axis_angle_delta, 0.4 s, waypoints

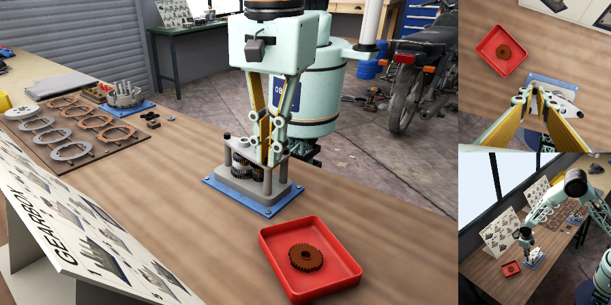R 670 330 949, 0 0 -100, 16 -99 0, 12. Base. Camera 1080 636 1245, -61 -61 -50, -69 72 -3

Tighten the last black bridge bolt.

position: 0.0 0.0 0.0; rotation: -0.01 0.01 -1.00 39.3; gripper: 0.0
base: 0.0 0.0 0.0
